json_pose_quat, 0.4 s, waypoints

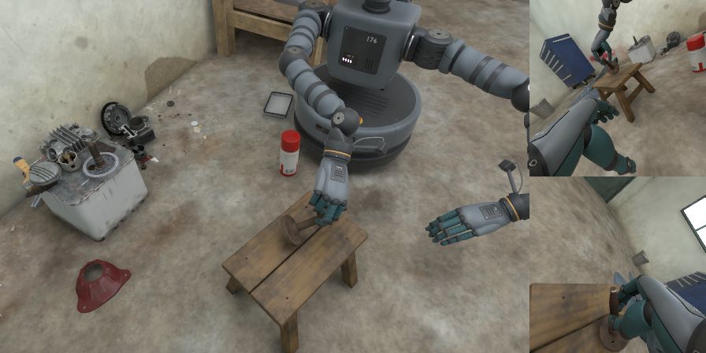R 622 114 297, 32 -18 -93, 85 49 20, 11, tips 15 31 124, 23 57 125, 7 57 125, -10 43 56, -22 42 51. L 435 392 203, 10 -32 -94, -63 71 -30, 84, tips 15 3 125, 22 -96 126, 4 -97 126, -12 -97 121, -28 -96 107. Camera 1088 222 972, -57 -32 -76, -49 87 0
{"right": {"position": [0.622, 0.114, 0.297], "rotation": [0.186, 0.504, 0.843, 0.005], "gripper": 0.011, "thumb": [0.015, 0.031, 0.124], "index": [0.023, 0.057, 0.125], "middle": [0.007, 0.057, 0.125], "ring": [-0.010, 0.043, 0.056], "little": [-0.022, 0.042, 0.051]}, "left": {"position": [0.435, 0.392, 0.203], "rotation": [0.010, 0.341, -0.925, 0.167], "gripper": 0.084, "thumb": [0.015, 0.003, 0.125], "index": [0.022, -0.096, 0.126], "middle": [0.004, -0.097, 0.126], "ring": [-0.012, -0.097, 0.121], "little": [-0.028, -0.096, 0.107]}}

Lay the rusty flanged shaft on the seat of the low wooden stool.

{"right": {"position": [0.605, 0.124, 0.244], "rotation": [0.247, 0.472, 0.845, -0.036], "gripper": 0.000, "thumb": [0.017, 0.053, 0.116], "index": [0.021, 0.045, 0.121], "middle": [0.006, 0.046, 0.120], "ring": [-0.010, 0.043, 0.055], "little": [-0.021, 0.042, 0.051]}, "left": {"rotation": [0.011, 0.341, -0.925, 0.166], "index": [0.021, -0.096, 0.126], "little": [-0.028, -0.098, 0.106]}}
